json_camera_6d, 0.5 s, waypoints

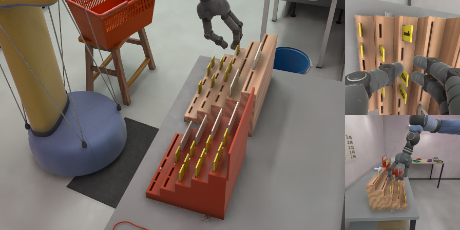R 185 -247 1515, 39 75 53, 85 -7 -53, 14, tips 0 -10 176, 15 27 178, -15 27 178. Base. Camera 1054, -4 -72 -69
{"arm": {"position": [0.185, -0.247, 1.515], "rotation": [0.354, -0.660, 0.663, 0.848, -0.072, -0.525], "gripper": 0.014, "thumb": [0.000, -0.010, 0.176], "index": [0.015, 0.027, 0.178], "middle": [-0.015, 0.027, 0.178]}, "base": [0.000, 0.000, 0.000]}

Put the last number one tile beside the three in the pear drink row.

{"arm": {"position": [0.224, -0.261, 1.567], "rotation": [0.350, -0.659, 0.666, 0.849, -0.079, -0.523], "gripper": 0.014, "thumb": [0.000, -0.010, 0.176], "index": [0.015, 0.028, 0.179], "middle": [-0.015, 0.028, 0.179]}, "base": [0.000, 0.000, 0.000]}
